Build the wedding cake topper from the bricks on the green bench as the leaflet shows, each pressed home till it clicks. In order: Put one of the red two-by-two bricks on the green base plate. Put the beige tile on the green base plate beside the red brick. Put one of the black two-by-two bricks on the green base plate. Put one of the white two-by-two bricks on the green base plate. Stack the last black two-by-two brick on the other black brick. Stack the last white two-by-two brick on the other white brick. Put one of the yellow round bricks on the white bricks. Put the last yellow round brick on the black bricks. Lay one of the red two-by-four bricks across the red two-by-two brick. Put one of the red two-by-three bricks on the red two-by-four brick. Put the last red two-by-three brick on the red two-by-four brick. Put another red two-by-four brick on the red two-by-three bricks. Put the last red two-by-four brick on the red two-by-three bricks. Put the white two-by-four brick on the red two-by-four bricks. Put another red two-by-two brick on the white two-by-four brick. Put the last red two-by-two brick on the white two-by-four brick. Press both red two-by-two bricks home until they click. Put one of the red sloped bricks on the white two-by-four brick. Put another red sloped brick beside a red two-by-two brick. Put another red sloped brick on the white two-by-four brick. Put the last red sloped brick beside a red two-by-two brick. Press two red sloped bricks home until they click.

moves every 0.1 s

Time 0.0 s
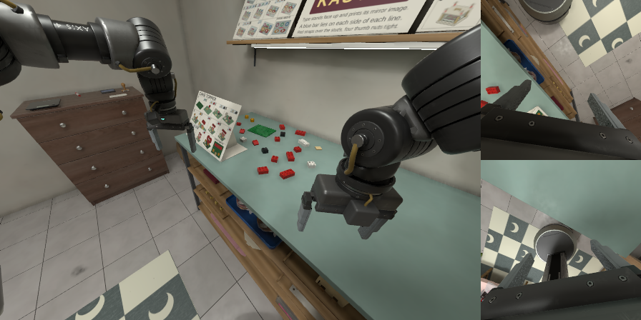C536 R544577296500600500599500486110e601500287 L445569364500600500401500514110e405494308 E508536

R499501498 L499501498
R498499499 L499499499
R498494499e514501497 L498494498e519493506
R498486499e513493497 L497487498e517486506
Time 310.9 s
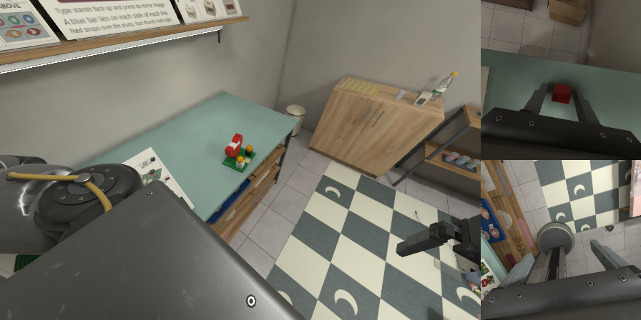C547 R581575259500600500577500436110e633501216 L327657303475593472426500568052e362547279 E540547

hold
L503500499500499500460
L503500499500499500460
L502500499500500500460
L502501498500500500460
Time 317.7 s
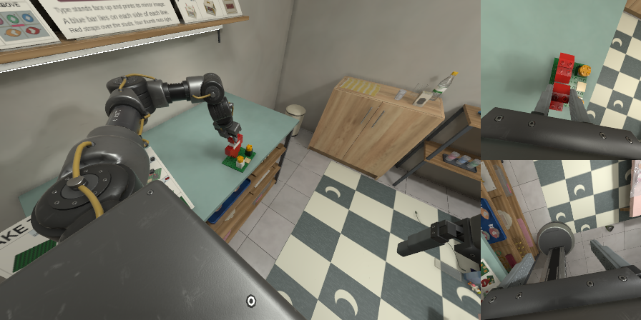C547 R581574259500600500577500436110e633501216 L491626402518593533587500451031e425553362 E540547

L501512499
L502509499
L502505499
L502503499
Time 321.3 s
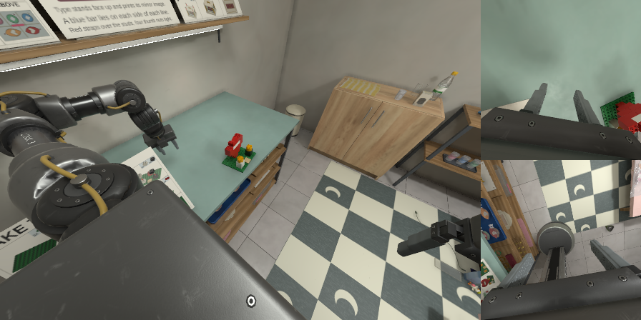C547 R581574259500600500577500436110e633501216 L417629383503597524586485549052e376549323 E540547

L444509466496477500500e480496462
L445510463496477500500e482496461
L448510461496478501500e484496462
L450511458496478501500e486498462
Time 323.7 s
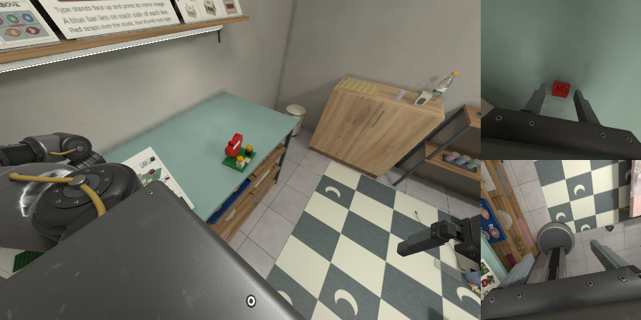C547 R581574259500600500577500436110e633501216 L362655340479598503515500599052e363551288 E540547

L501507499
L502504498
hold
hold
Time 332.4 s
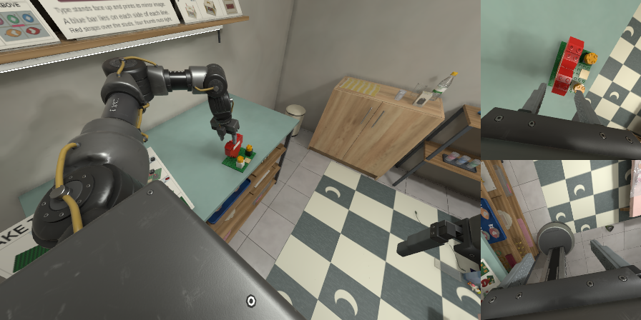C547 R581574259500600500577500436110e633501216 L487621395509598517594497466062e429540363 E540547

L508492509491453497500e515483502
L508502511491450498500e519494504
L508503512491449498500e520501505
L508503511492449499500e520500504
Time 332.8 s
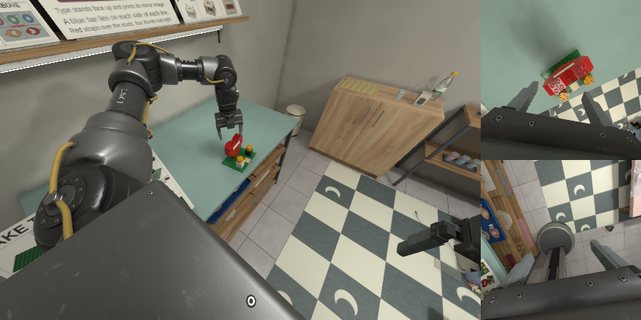C547 R581575259500600500577500436110e633501216 L489619399505599510597493523084e438534365 E540547

L508503510493450500500e521501504
L508502509494457501500
L506504506495466501500
L504508504497477501500
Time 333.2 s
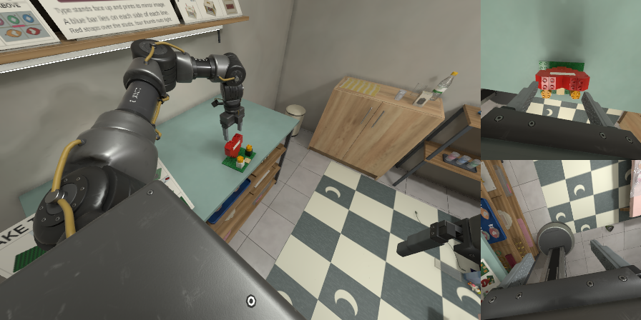C547 R581575259500600500577500436110e633501216 L492621404501600501560498580084e448534366 E540547

L502511502499486501500
L501509500500494501500
hold
hold
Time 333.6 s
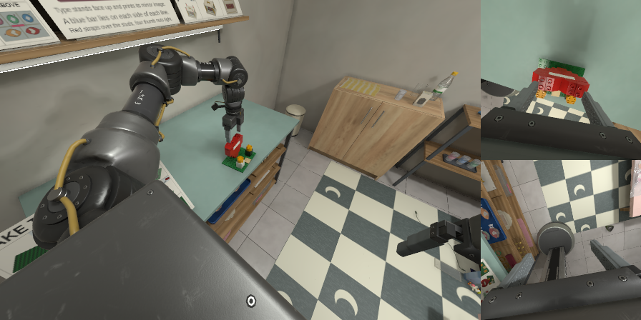C547 R581575259500600500577500436110e633501216 L493623405500600500549500587084e450536366 E540547

hold
hold
hold
hold
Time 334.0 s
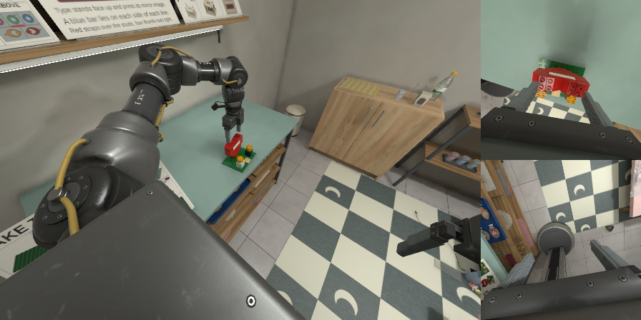C547 R581575259500600500577500436110e633501216 L492623405500600500550500587084e450536367 E540547

hold
hold
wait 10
L501506498499499500500
L501511498
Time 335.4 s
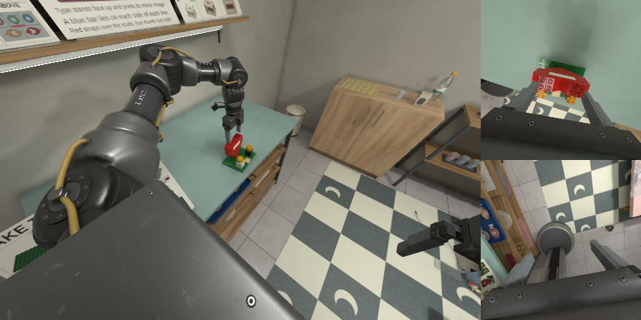C547 R581575259500600500577500436110e633501216 L492625405500600500549500587084e450537367 E540547

L501516498
L500518500
L499519500500500501500
L498524501
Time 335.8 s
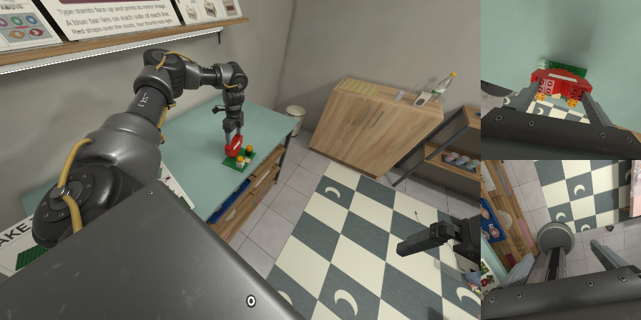C547 R581575260500600501577500436110e633501218 L492627406499600499549501587084e451539369 E540547

L498525502499500501500
hold
hold
hold
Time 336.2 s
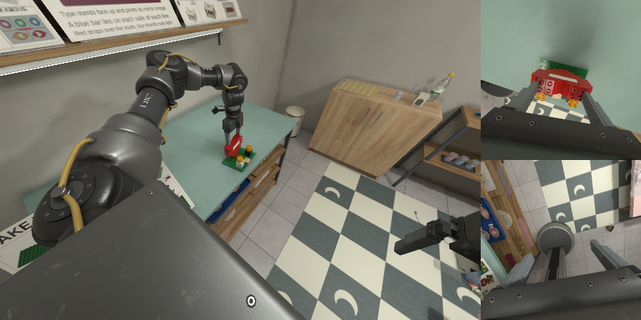C547 R580575261500600501577500436110e632501221 L492628408499600499549501587085e452540371 E540547

L499524503499500501500
hold
L499524503499500501500
L498524503499500501500
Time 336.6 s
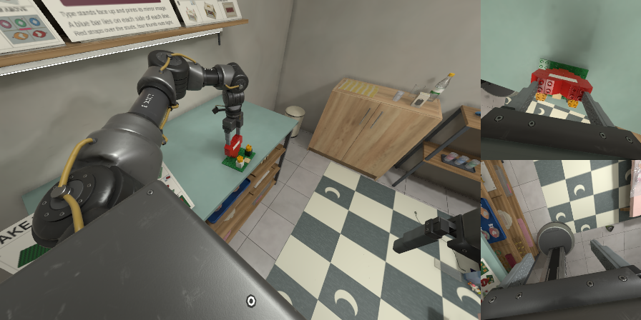C547 R580575261500600501577500436110e631501222 L492628408498600498549503587085e453540371 E540547

hold
hold
hold
L499513500
L500502499500500500500
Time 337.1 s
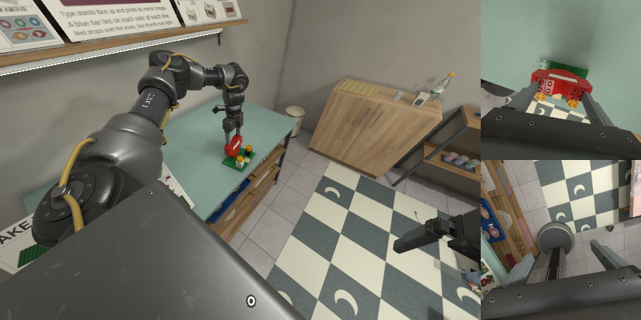C547 R580575261500600501577500436110e631501221 L492627408498600498549503587085e453540371 E540547

L501492499
L501482498500503499500e490484497
L501470492503515499500e486476495
L500465486505528498468e478476494
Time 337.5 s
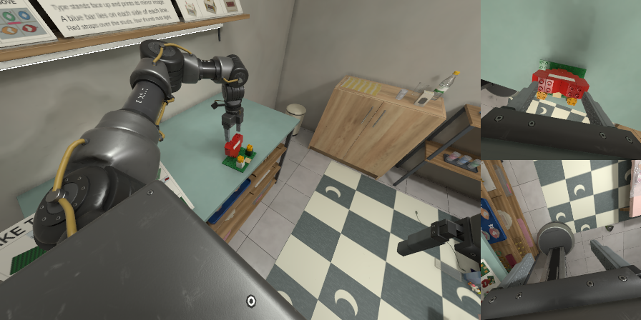C548 R581574259500600500577500436110e633500215 L492621404499600498555502584084e451533365 E540547

L498479485506540498500e469487494
L495498488506547498500e467497495
L492510491507550499500e467502495
L493509490508551500500
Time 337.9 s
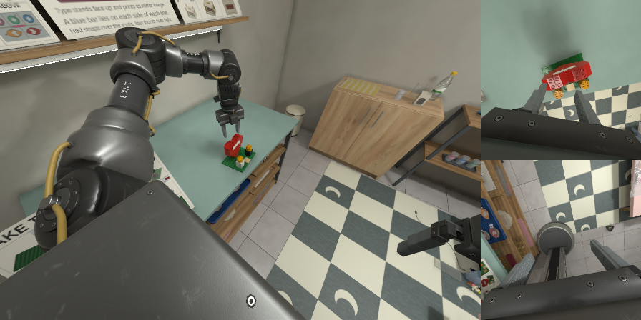C547 R581574259500600500577500436110e633501216 L490617400503600507593495537052e441528364 E540547

L495507486509550501500e466511495
L497505484510550502500e466516495
L497506487509543503500
L497508492507534503500
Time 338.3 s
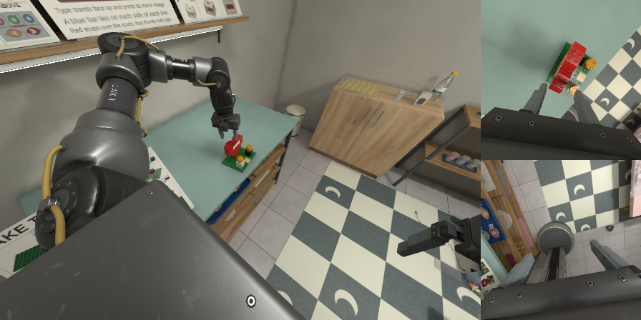C547 R581574259500600500577500436110e633501216 L488619396508599515597496478052e431530362 E540547

L497512495504522502500e478519497
L499515497502512501500
L500511497
L502504498
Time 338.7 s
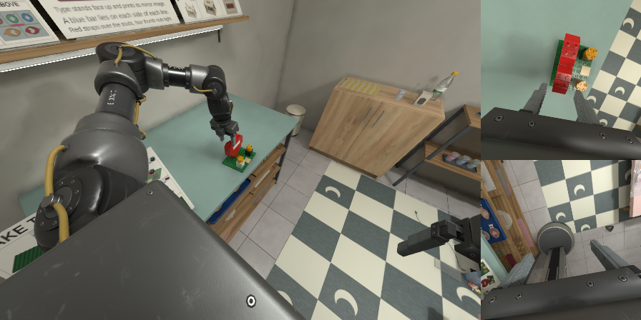C547 R581574259500600500577500436110e633501216 L486623394510598518587500452052e429535362 E540547

hold
L502500499500500500500
L501501499
hold
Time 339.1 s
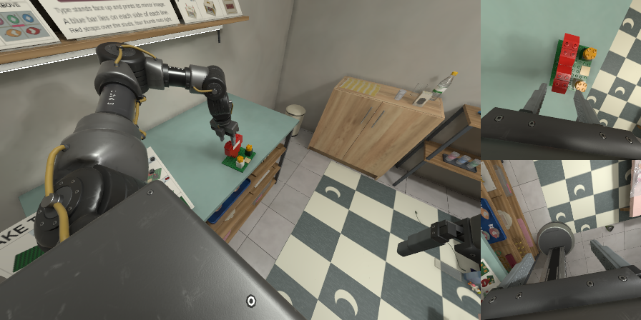C547 R581574259500600500577500436110e633501216 L486624394510598518587500451052e428535362 E540547

hold
hold
hold
hold
hold
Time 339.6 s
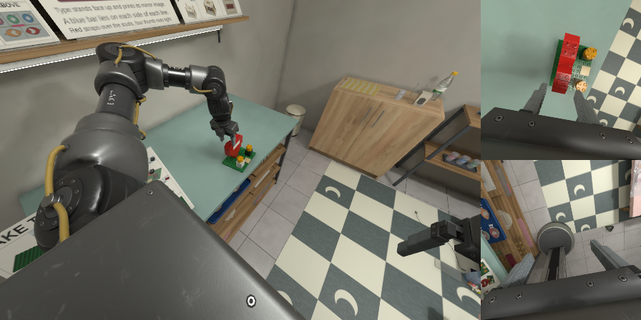C547 R581574259500600500577500436110e633501216 L486624394510598518587500451052e428535362 E540547

hold
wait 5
L502508500
L502515501500501500500
L502518501
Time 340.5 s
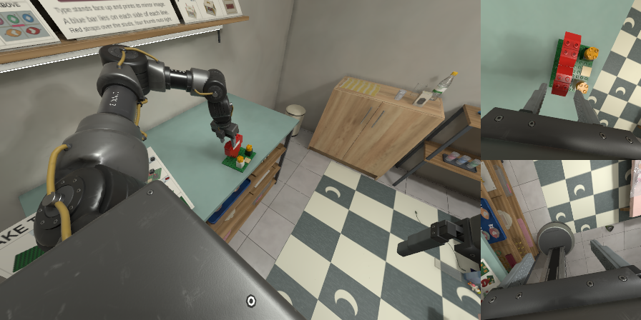C547 R581574259500600500577500436110e633501216 L486627395510598518587500451052e429536363 E540547

L502516500
L501511499
L501507499
hold
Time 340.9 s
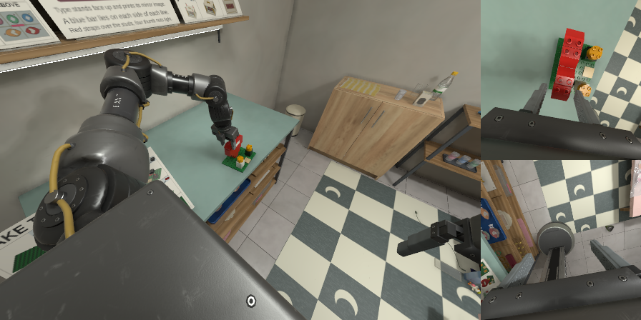C547 R581574259500600500577500436110e633501216 L486631395510598518587500451052e430538363 E540547

hold
hold
L502501499500500500460
L502501499500500500460
L501501498500500500460
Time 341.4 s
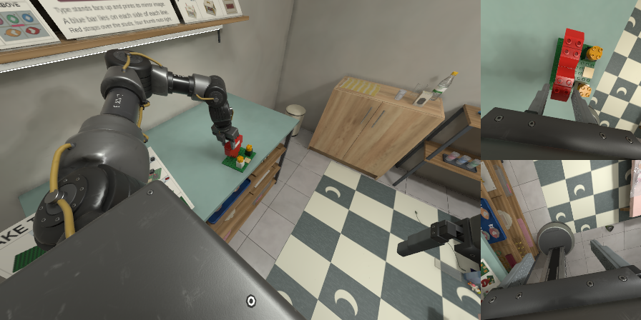C547 R581574259500600500577500436110e633501216 L487631395510598518587500451043e430538363 E540547

L501500498500500500460
L501500498500500500469
hold
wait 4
L501497499
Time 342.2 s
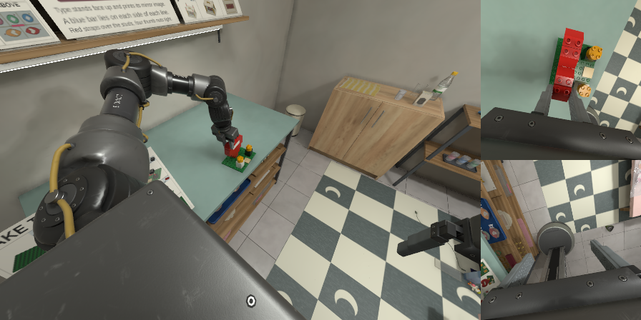C547 R581574259500600500577500436110e633501216 L487631395510598518587500450031e429538363 E540547

L501492499
L502485498500499500500
L503481497
L502486497
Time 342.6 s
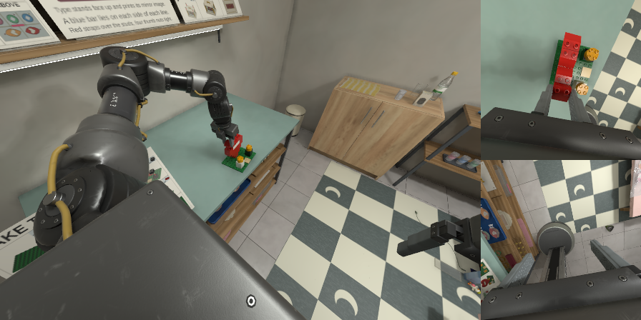C547 R581574259500600500577500436110e633501216 L487626395511598518587500451031e429536362 E540547

hold
L501500498
hold
hold
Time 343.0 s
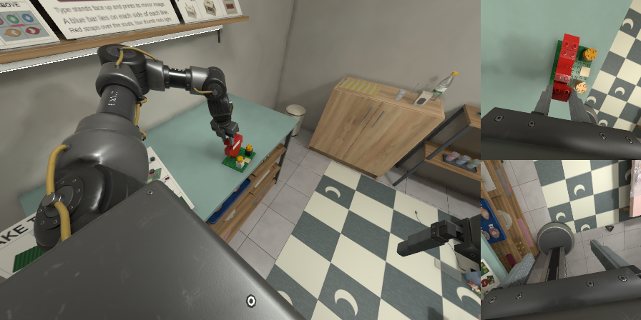C547 R581574259500600500577500436110e633501216 L487624394510598518587500451031e428536362 E540547

hold
hold
L502500498
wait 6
L502501499
hold
hold
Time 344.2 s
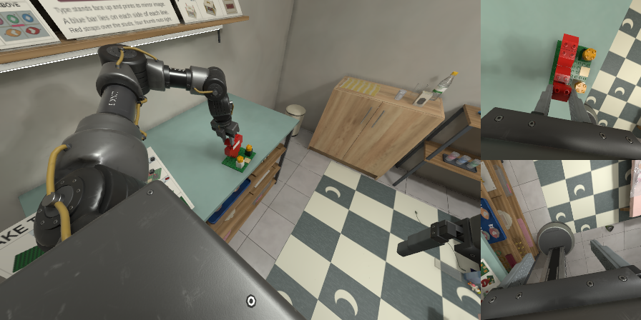C547 R581574259500600500577500436110e633501216 L487624394510598518587500451031e429536362 E540547

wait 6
L500502499
L500505499
L500509499
L501512499
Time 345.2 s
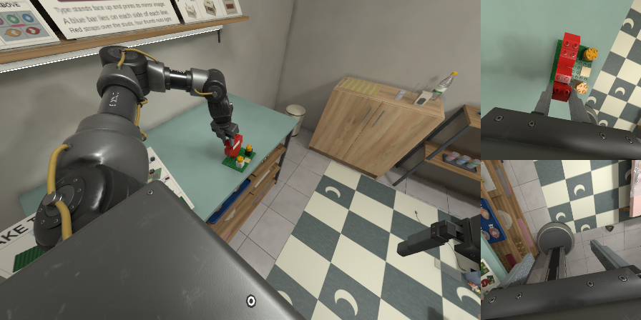C547 R581574259500600500577500436110e633501216 L487627395510598518587500451031e429536362 E540547

L501513500
L502511500
L502506500
L502504499
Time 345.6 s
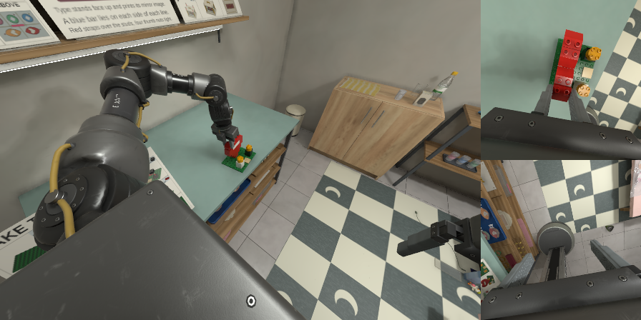C547 R581574259500600500577500436110e633501216 L487630395510598518587500451031e429538363 E540547

L501503498
L501504498
L501504499
L501504501
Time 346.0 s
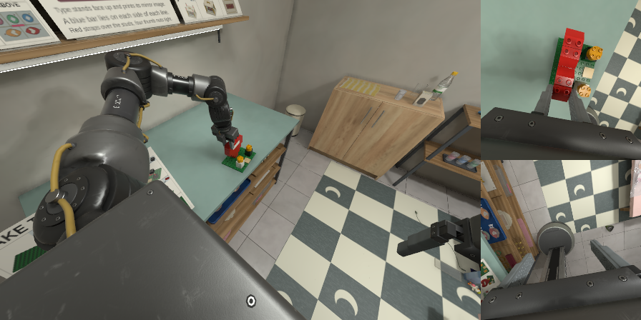C547 R581574259500600500577500436110e633501216 L487631395510598518587500451031e429539363 E540547

L501503500
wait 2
L502502499
L502501499500500500510
hold
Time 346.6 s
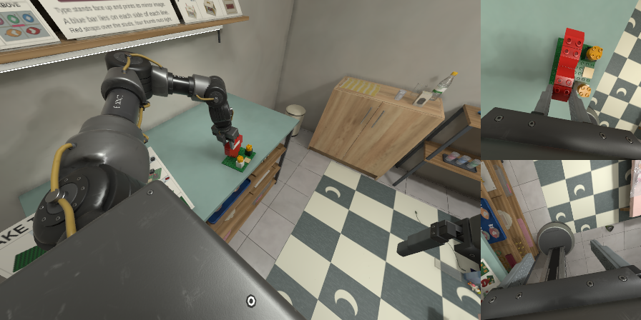C547 R581574259500600500577500436110e633501216 L487631395510598518587500451036e430539363 E540547

hold
hold
L501498498
L501490497
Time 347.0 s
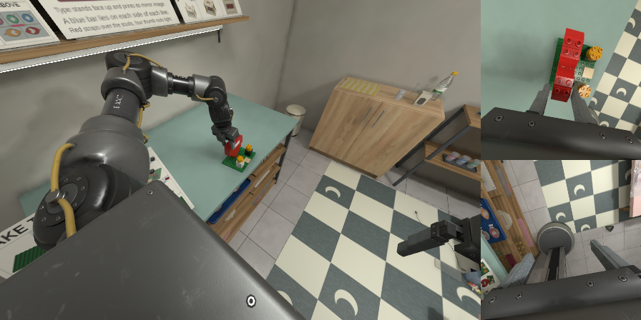C547 R581574259500600500577500436110e633501216 L487631395510598518587500451041e429539363 E540547

L501481498499497500540
L502472500497486499540
L504469503494473497529
L507478506492461497500
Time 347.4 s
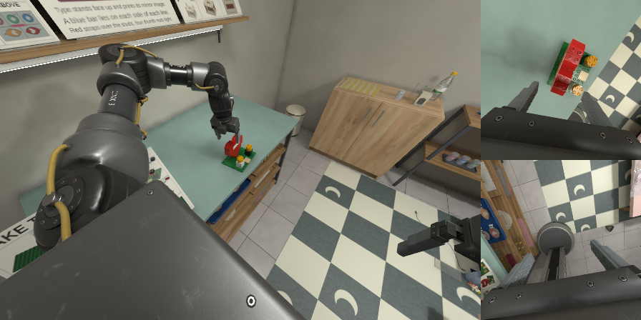C547 R581574259500600500577500436110e633501216 L487622396509598517595496468083e430535363 E540547

L508492509490454497500
L509502510490450498500
L508504511491450498500e517500504
L508502510492449499500e521497504
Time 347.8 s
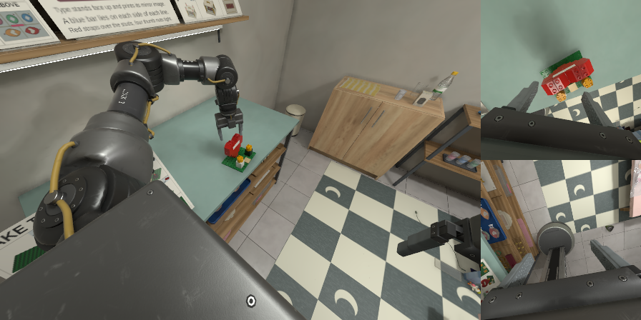C547 R581574259500600500577500436110e633501216 L490620400504600507591493541084e438535364 E540547

L508501510493451501500
L508502508494457502500
L506504506496466502500e516505503
L504508504497477501500e508502501
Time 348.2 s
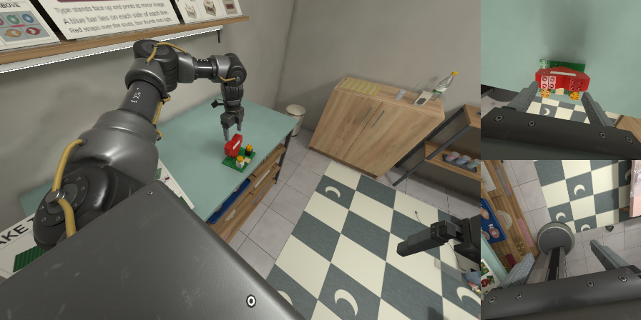C547 R581575259500600500577500436110e633501216 L492621404501600501559499581084e448534366 E540547

L502510502499487500500e502505501
L501508500500494500500e497508501
Le495508501
hold
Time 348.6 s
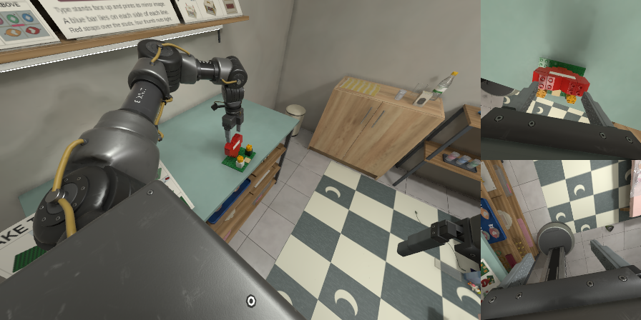C547 R581574259500600500577500436110e633501216 L492623405500600500549500587084e450534366 E540547

hold
hold
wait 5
L501505499498500501500
L501511499497499502500
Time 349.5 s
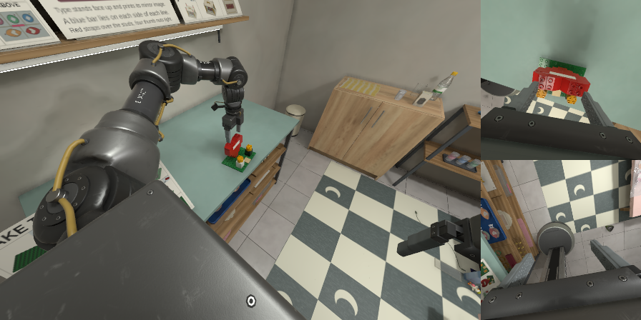C547 R581574259500600500577500436110e633501216 L492624405500600499549501587084e451535366 E540547

L500516500
L499518500
L498517500
L496520500
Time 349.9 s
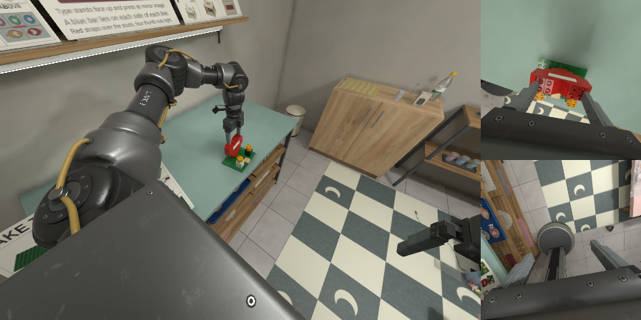C547 R581575260500600501577500436110e633501217 L492628407499600499548501588083e452538368 E540547

L496521500500500501500
hold
hold
L499511499499500501500
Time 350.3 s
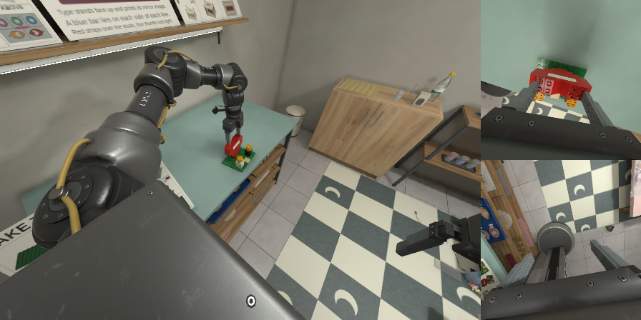C547 R580575260500600501577500436110e632501218 L492628407500600500548500588084e452538369 E540547

L501501498500500500500
L502493498
L503483497
L511468490
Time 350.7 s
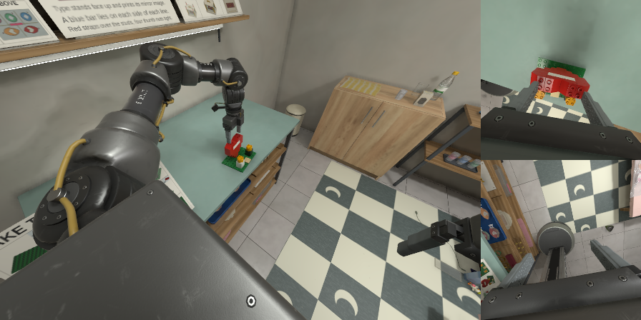C547 R581574259500600500577500436110e633501215 L493624405500600500548500588084e451536366 E540547

L521459482500500500493e502477496
L534466473e511473495
L543480466e518479496
L548489462e521489497
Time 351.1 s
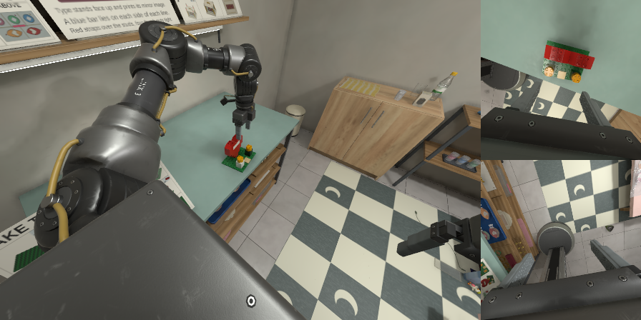C547 R581575259500600500577500436110e633501216 L506612395500600500548500588077e456526365 E540547

L548491463
L542492467e519494497
L534493473e515491496
L524495480e508492497
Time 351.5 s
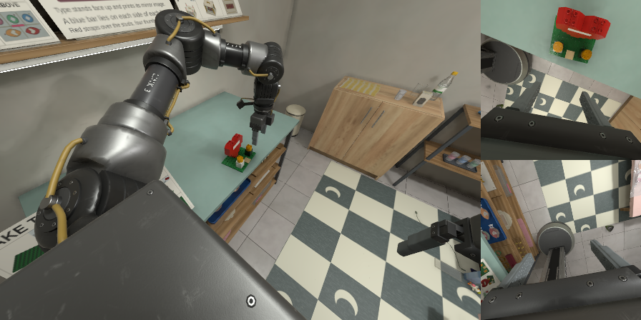C547 R581574259500600500577500436110e632501216 L521608383500600500548500588077e468521362 E540547

L516497487
L508499494
hold
hold
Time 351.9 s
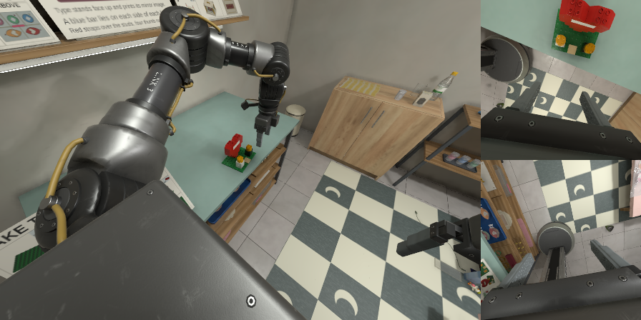C547 R581575259500600500577500436110e633501216 L524608380500600500548500588077e472520361 E540547

hold
hold
hold
hold
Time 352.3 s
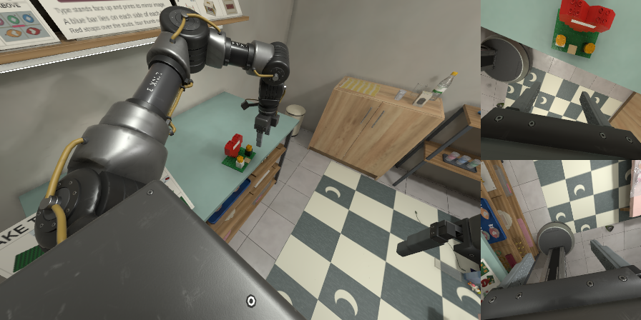C547 R581575259500600500577500436110e633501216 L524608380500600500548500588077e471520362 E540547

hold
hold
hold
hold
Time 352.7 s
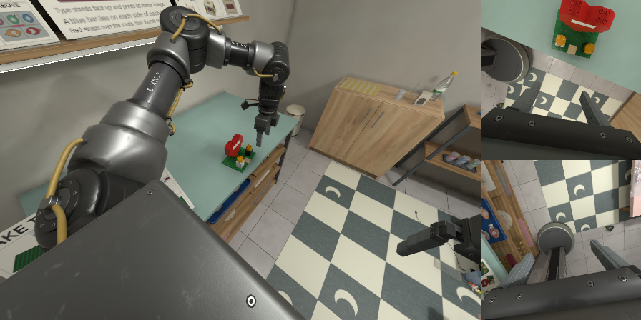C547 R581575259500600500577500436110e633501216 L524608380500600500548500588077e471520361 E540547

hold
hold
hold
hold
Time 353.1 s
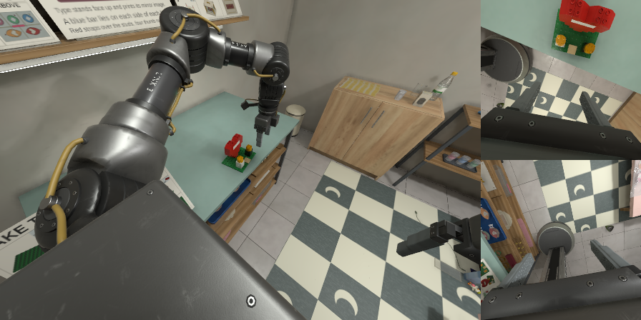C547 R581575259500600500577500436110e633501216 L524608380500600500548500588077e471520361 E540547

done
